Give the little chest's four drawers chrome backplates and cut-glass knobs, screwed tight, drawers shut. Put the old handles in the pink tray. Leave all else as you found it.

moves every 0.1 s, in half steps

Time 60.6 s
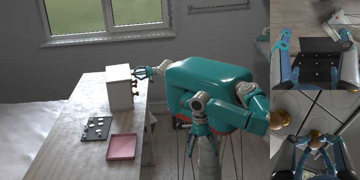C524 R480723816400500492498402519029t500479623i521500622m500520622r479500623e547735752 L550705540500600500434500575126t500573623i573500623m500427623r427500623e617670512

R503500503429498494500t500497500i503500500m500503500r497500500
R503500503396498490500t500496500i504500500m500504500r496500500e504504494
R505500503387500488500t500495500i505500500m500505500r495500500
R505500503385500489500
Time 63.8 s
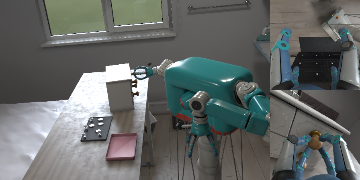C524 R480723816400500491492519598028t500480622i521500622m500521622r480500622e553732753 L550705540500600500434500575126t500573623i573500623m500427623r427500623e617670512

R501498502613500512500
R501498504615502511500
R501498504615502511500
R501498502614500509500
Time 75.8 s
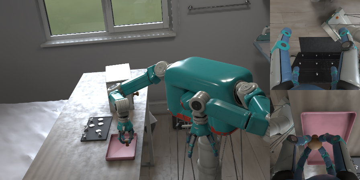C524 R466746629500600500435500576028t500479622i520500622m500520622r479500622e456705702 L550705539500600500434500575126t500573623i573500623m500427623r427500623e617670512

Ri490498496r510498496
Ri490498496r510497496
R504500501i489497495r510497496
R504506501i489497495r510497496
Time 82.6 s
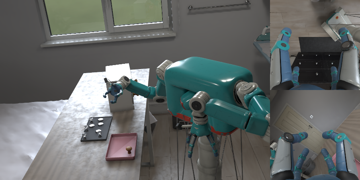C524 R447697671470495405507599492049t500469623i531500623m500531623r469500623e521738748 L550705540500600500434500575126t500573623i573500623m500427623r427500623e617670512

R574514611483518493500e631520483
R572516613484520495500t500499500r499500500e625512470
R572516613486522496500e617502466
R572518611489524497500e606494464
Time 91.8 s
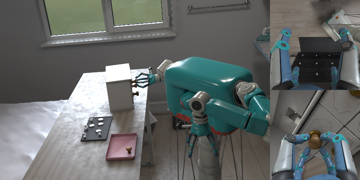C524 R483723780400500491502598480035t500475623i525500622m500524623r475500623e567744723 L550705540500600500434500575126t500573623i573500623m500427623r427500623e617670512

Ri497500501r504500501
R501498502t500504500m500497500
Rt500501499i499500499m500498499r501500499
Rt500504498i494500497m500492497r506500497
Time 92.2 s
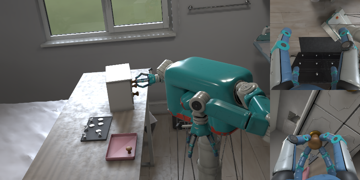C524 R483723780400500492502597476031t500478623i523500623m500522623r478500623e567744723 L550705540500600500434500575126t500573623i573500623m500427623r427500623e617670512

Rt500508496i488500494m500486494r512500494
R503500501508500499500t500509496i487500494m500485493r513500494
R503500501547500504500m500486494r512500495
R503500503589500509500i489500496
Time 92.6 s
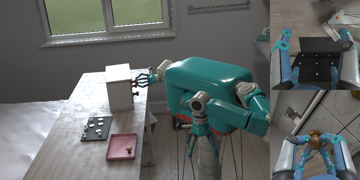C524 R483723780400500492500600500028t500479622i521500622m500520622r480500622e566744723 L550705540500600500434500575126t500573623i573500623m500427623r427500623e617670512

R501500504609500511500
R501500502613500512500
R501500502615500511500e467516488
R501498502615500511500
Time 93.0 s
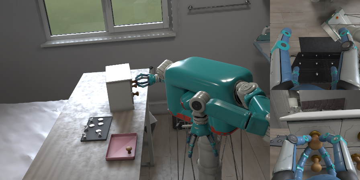C524 R483723780400500491494574568028t500479622i521500622m500520622r480500622e561747722 L550705540500600500434500575126t500573623i573500623m500427623r427500623e617670512

R501498502613500512500
R501498502613500512500
R501498502613502512500e469514489
R501498502615502511500
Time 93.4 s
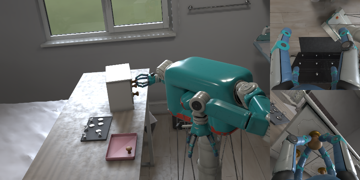C524 R483723780400500492492487599028t500479622i521500622m500520622r480500622e557749721 L550705540500600500434500575126t500573623i573500623m500427623r427500623e617670512

R501498502615500511500
R501498502615500511500
R501498502613500512500e469512489
R500498500613500512500
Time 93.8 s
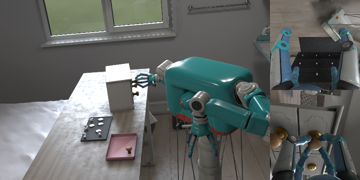C524 R483723780400500491495416555028t500479622i521500622m500520622r480500622e552750721 L550705540500600500434500575126t500573623i573500623m500427623r427500623e617670512

R501498502613500512500
R501498502606502510500t500506498i492500497m500490496r508500497
R500498500565502506500t500502499i497500499m500496499r503500499
R500498500515500501500t500499500i501500500m500501500r499500500
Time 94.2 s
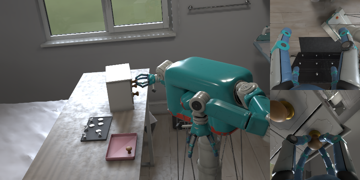C524 R483723780400500492500400498029t500479622i521500622m500521623r479500622e550751720 L550705540500600500434500575126t500573623i573500623m500427623r427500623e617670512

R503500501454498496500t500498500i502500500m500502500r498500500e495504491
R505500503409498492500t500497500i503500500m500503500r497500500
R505500503389500490500t500497500i503500500m500503500r497500500
R505500503385500489500m500503500r497500500
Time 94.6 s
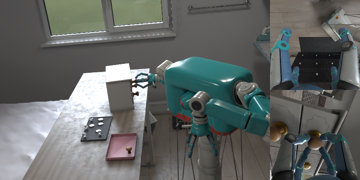C524 R483723780400500492495419559035t500475622i524500622m500524623r476500622e552750721 L550705540500600500434500575126t500573623i573500623m500427623r427500623e617670512

R504500501385498489500t500498500i503500500m500504500r497500500e510498492
R503500501387498488500t500498500
R503500501387500488500t500498501i502500501r497500501
R503500501385500489500t500498501i502500501m500502501
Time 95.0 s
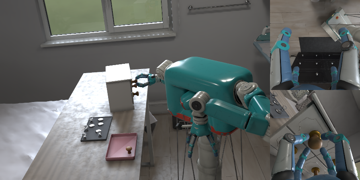C524 R483723780400500491491481598040t500473622i527500622m500527623r474500622e556749721 L550705540500600500434500575126t500573623i573500623m500427623r427500623e617670512

R503498501385500489500e513498496
R503500503385500489500m500501500
R503500501387500488500
R503500501387498490500
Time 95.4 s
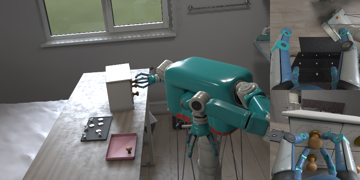C524 R483723780400500491494570571042t500472623i528500623m500528623r472500623e561747722 L550705540500600500434500575126t500573623i573500623m500427623r427500623e617670512

R503498501386500491500e514494498
R503500501385500489500t500503500i497500500m500497500r503500500
R503500501387498488500t500504499i495500499m500495499r505500499
R503500503394498490500t500503500i497500500m500498500r503500500
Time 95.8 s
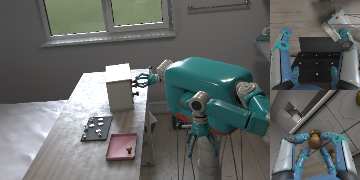C524 R483723780400500491500600495037t500475623i525500623m500525623r475500623e566744723 L550705539500600500434500575126t500573623i573500623m500427623r427500623e617670512

R503500503433500494500t500505500i495500500m500496500r505500500
R501500502i496500500
Rt500504500i496500500m500496500r504500500
Rt500501499i498500499m500499499r502500499
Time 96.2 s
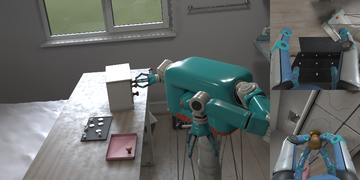C524 R483723780400499491501597476031t500478623i522500623m500522623r478500623e568743724 L550705539500600500434500575126t500573623i573500623m500427623r427500623e617670512

Rt500505498i494500497m500494498r507500497
Rt500507496i490500495m500491496r511500495
R503500501508500499500t500508497i490500496
R503498501547500504500e480512490
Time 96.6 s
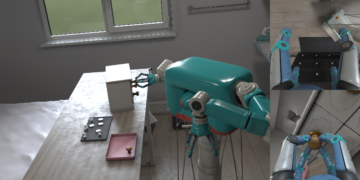C524 R483723780400500491501598483029t500479622i521500622m500521622r479500622e568743724 L550705540500600500434500575126t500573623i573500623m500427623r427500623e617670512

R503498501589500509500i490500496m500492497
R503498501609500511500t500506498i492500497m500493498r509500497
R503498501613502512500m500493497
R501500502615502511500t500507497i490500496m500491497r511500496
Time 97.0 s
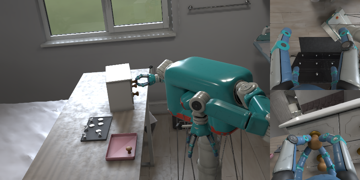C524 R483723780400500492495581559029t500479623i521500622m500521622r479500622e563746722 L550705540500600500434500575126t500573623i573500623m500427623r427500623e617670512

R501500502613500512500t500508496i488500495m500489495r513500494e467518490
R501498502613500512500t500509496
R501498502613500512500
R501498502615500511500
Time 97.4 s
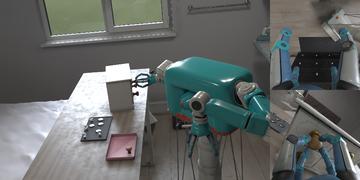C524 R483723780400500491491508599028t500479622i520500622m500521622r479500622e558748721 L550705540500600500434500575126t500573623i573500623m500427623r427500623e617670512

R501500502615502511500
R501500502613502512500e468512487
R501498502613500512500
R501498502613500512500
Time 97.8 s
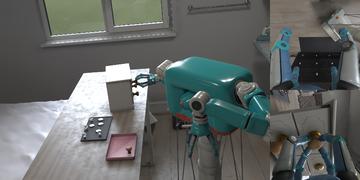C524 R483723780400500491494430571028t500479622i520500622m500520622r479500622e553750721 L550705540500600500434500575126t500573623i573500623m500427623r427500623e617670512

R501498502615502511500
R501498502615502511500e471510488
R501498502606500510500t500507497i491500496m500492497r509500496
R499498503565500506500t500502499i497500499m500497499r503500499
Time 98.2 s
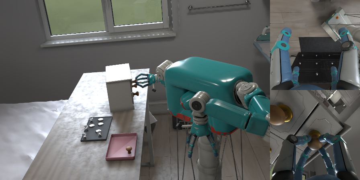C524 R483723780400500491500400501028t500479622i521500622m500521622r479500622e549751720 L550705540500600500434500575126t500573623i573500623m500427623r427500623e617670512

R501498502513500502500t500499500i501500500m500501500r499500500
R503498503454500496500t500498500i502500500m500502500r498500500
R505500503409500492500t500497500i503500500m500504500r497500500
R507500502389500490500t500497500i503500500m500504500r496500500e510500491
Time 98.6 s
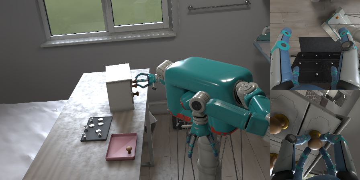C524 R483723780400500491497405531033t500476623i523500622m500523622r477500622e551750721 L550705540500600500434500575126t500573623i573500623m500427623r427500623e617670512

R505500503387498488500r497500500
R503500501385498489500t500497500i503500500r497500500
R503500501385500489500m500502501r498500501
R503500501387500488500i503500501m500502501r498500501e510500492
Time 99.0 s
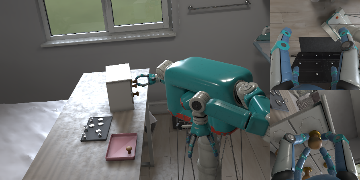C524 R483723780400500491492471595040t500473623i526500622m500526622r473500623e556749721 L550705540500600500434500575126t500573623i573500623m500427623r427500623e617670512

R503500501387500488500m500502501r498500501
R503500501385500489500
R503498501385500489500m500501500
R503498501387500490500t500499501
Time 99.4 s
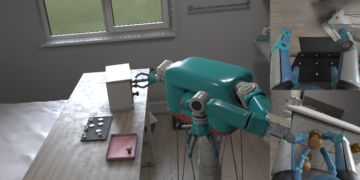C524 R483723780400500491493553584042t500473623i528500623m500527623r472500623e560747722 L550705540500600500434500575126t500573623i573500623m500427623r427500623e617670512

R503500501387500490500m500501500e513496496
R503500501385500489500
R503500501385500489500t500503500i497500500m500498500r503500500
R503500503385500489500t500504499i494500499m500495499r506500499
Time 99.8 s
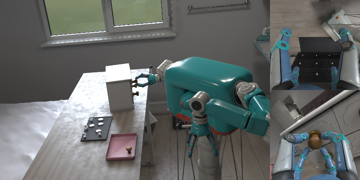C524 R483723780400500492499599516041t500473623i527500623m500527623r473500623e565745723 L550705540500600500434500575126t500573623i573500623m500427623r427500623e617670512

R503500503394498490500t500504500i496500500m500497500r503500500e515492499
R503500501435498494500t500505500i495500500m500496500r505500500
R501498502479500499500t500504500i496500500m500497500r504500500
Rt500504500m500496500
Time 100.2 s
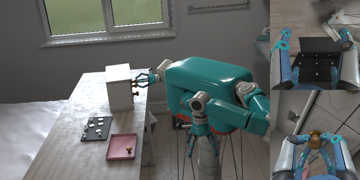C524 R483723780400500491502597476032t500478623i522500623m500523623r477500623e567743723 L550705540500600500434500575126t500573623i573500623m500427623r427500623e617670512

Rt500502499i497500499m500498500r503500499
Rt500505498i492500497m500494498r508500497
Rt500508496i487500494m500489495r513500494
R503500501506500500500t500509496i487500494m500488495r513500494
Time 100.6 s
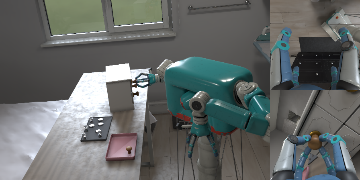C524 R483723780400500491502597477029t500479623i521500623m500522622r479500623e567743723 L550705540500600500434500575126t500573623i573500623m500427623r427500623e617670512

R503500501547500504500t500507497i490500495m500491496r511500495
R503500501589500509500t500506498i491500496m500493497r509500496
R503500501609500511500
R503500501613500512500i490500496m500492497r510500496
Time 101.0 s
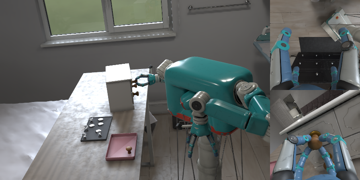C524 R483723780400500491496591541029t500479623i521500622m500521622r479500622e564745723 L550705540500600500434500575126t500573623i573500623m500427623r427500623e617670512

R501500502615500511500t500507497i489500495m500490496r511500495e467520488
R501500502615502511500t500508496i487500494m500489495r513500494
R501498502613502512500t500509496i486500494m500488495
R501498502613500512500
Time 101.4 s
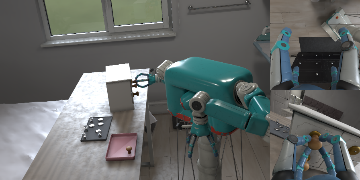C524 R483723780400500492492529595028t500479622i521500622m500521622r479500622e559748721 L550705540500600500434500575126t500573623i573500623m500427623r427500623e617670512

R501498502613500512500
R501498502615500511500e469512489
R501498502615500511500
R501498502613500512500
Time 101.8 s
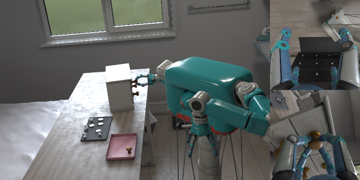C524 R483723780400500491492447584028t500479622i520500622m500521622r479500622e554749721 L550705540500600500434500575126t500573623i573500623m500427623r427500623e617670512

R501498502613502512500
R501498502613502512500e469512489
R501498502613500512500
R499498503606500510500t500506497i490500496m500491496r510500496
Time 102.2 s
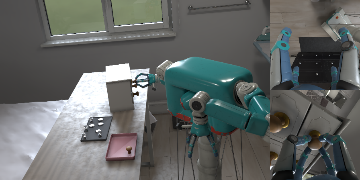C524 R483723780400500491499401517028t500479622i521500622m500521622r479500622e550751721 L550705540500600500434500575126t500573623i573500623m500427623r427500623e617670512

R499498503565500506500t500502499i496500499m500497499r503500499
R501498502515500501500t500499500i501500500m500501500r499500500
R503498501456500495500t500498500i502500500m500502500r498500500
R505500503409500492500t500497500i503500500m500503500r497500500e505500490
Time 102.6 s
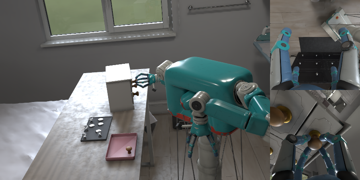C524 R483723780400500491498402520032t500477623i523500623m500522622r477500622e550751721 L550705540500600500434500575126t500573623i573500623m500427623r427500623e617670512

R505500503387500490500t500497500i503500500m500504500r496500500
R505500503385500489500m500503500
R504500501385498489500t500497500i503500500m500503500r497500500
R503500501385500489500i503500500m500502501r498500501e510500492
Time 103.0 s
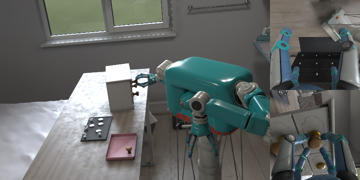C524 R484723780400500491492452587039t500474623i526500623m500526622r474500622e554749721 L550705540500600500434500575126t500573623i573500623m500427623r427500623e617670512

R503500501387500488500m500502501r498500501
R503498501387500490500t500499501m500502501
R503498501386500491500
R503500501385498489500
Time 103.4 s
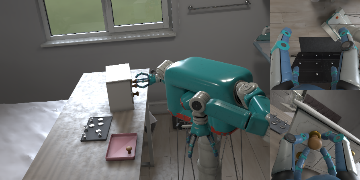C524 R483723780400500492492534594042t500472623i528500623m500528623r472500623e559748721 L550705540500600500434500575126t500573623i573500623m500427623r427500623e617670512

R503500501387498488500e514496498
R503500501387500488500
R503500501385500489500
R503500501385500489500t500503499i498500500m500497500r502500500
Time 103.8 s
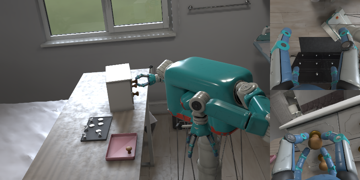C524 R483723780400500491497593536042t500472624i528500623m500528623r472500623e564746722 L550705540500600500434500575126t500573623i573500623m500427623r427500623e617670512

R503500503385500489500t500505499i495500499m500495499r505500499
R503500501394500490500t500504500i498500500m500497500r503500500e515494499
R503500501435500494500t500504500i496500500m500496500r505500500
R501498502t500504501i497500501m500496501
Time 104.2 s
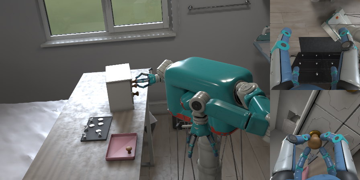C524 R484723780400500492502597476034t500477623i524500623m500524623r477500623e568744723 L550705540500600500434500575126t500573623i573500623m500427623r427500623e617670512

Rt500503500i496500500r504500500
Rt500502499i499500499m500498499r502500499
Rt500505497i494500497m500493497r507500497
Rt500508496i491500496m500489495r511500495
R503500501507500502500t500509496i489500496m500488495r512500495
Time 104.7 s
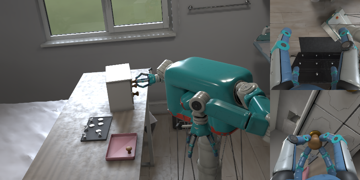C524 R483723780400500492502597476029t500479623i522500622m500522623r479500622e568744723 L550705539500600500434500575126t500573623i573500623m500427623r427500623e617670512

R503500501546500506500m500488495r512500495
R503500503589500509500
R503500503611500510500i490500496
R503500501614500509500i489500496m500488495r512500495e467516488
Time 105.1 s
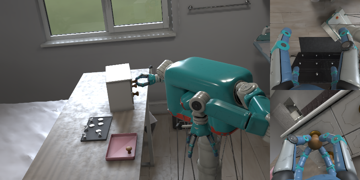C524 R483723780400500491498598520029t500479623i521500622m500521623r479500622e564745723 L550705539500600500434500575126t500573623i573500623m500427623r427500623e617670512

R501500502613502512500t500509496i489500495m500488494
R501498502613500512500
R501498502615500511500
R501498502615500511500
